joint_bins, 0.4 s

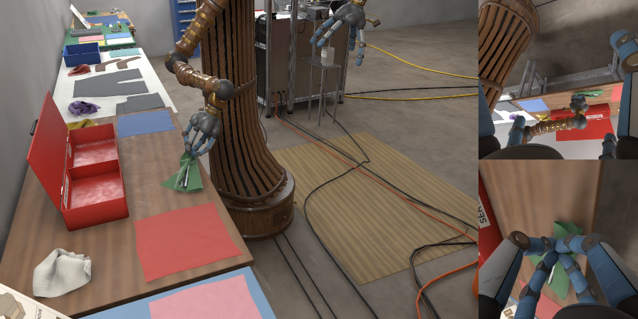R joints -36 -41 65 113 6 -101 -29, 154 -731 904, -34 -41 -84, 93 -1 -37, 7, tips 0 -15 175, 9 -3 173, -2 12 174, -11 1 173. L joints -1 84 -82 79 101 -89 -111, 560 -263 1241, -29 -18 -94, 94 -22 -25, 195, tips 0 110 179, 146 0 157, 0 -110 179, -146 0 157. Torso joints 532. Base. Camera 984 -1693 1599, -46 73 -51, 86 51 -3

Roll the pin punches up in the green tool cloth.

122 139 129 123 109 123 149 0 128 128 128 128 128 128 128 128 128 128 128 128 128 128 128 128 128 128 128 255 128 128 128 128 128 128 128 128 128 128 128 128 128 128 128 128
